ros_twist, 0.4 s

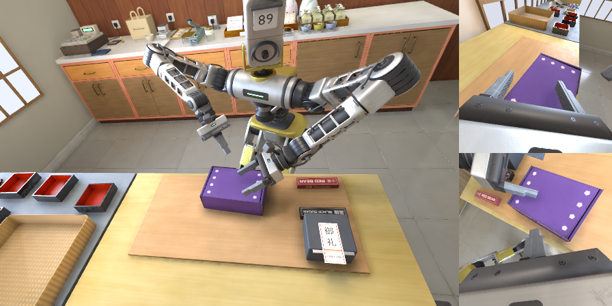R 357 12 140, 17 60 -78, 90 -41 -12, 0. L 442 138 124, 64 -64 -43, -74 -66 -11, 86. Base. Camera 825 436 700, -55 -49 -67, -56 82 -13

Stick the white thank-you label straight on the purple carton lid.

right_twist: {linear: {x: 0.000, y: 0.000, z: 0.000}, angular: {x: 0.00, y: 0.00, z: 0.00}}
right_gripper: {position: 0.000}
left_twist: {linear: {x: 0.026, y: 0.202, z: 0.077}, angular: {x: 0.42, y: -0.59, z: 0.05}}
left_gripper: {position: 0.086}
cmd_vel: {linear: {x: 0.000, y: 0.000}, angular: {z: 0.000}}
